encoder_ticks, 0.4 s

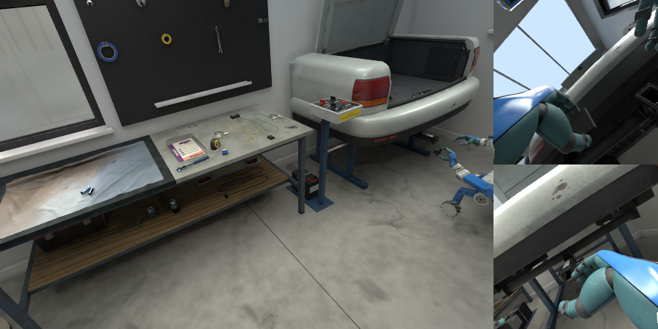R joints -25 7 -15 136 29 -31 51, 445 -75 162, 48 85 -22, 88 -46 11, 48, tips 16 15 124, 21 78 125, 4 78 126. L joints -20 12 -28 109 29 47 -34, 464 129 136, 100 -1 0, 0 -1 -100, 43, tips 15 -18 124, 22 -75 126, 5 -76 125. Torso joints 110. Base. Camera -356 2206 1262, 76 -38 -52, -50 -86 -10
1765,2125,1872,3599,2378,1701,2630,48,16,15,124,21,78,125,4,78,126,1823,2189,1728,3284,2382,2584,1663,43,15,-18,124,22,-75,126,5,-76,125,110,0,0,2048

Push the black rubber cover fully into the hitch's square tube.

1765,2124,1872,3600,2378,1701,2630,48,16,15,124,21,78,125,4,78,126,1823,2190,1728,3285,2382,2584,1663,28,18,-51,114,20,-53,120,5,-64,122,110,-1,-30,2048
